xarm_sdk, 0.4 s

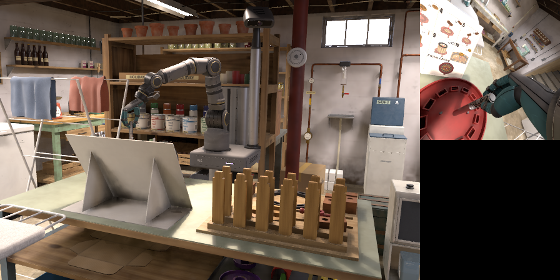R 466 -238 261, -1 2 -100, 73 -68 -2, 9, tips 12 30 103, 20 52 105, 4 52 104. Base. Camera 1756 636 461, -92 -36 -17, -37 93 1
arm.set_servo_cartesian([466.0, -238.0, 261.5, -179.0, -0.5, 47.3])
arm.set_gripper_position(98)
arm.move_thumb(11.8, 30.1, 103.3)
arm.move_index(20.3, 52.0, 105.1)
arm.move_middle(4.5, 51.9, 104.2)
base.move(0.0, 0.0, 0.0)

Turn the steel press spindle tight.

arm.set_servo_cartesian([467.7, -239.3, 263.4, -180.2, -0.2, -10.9])
arm.set_gripper_position(0)
arm.move_thumb(16.0, 46.5, 96.5)
arm.move_index(18.1, 41.0, 101.2)
arm.move_middle(4.4, 43.9, 101.1)
base.move(-0.2, 0.1, 0.0)
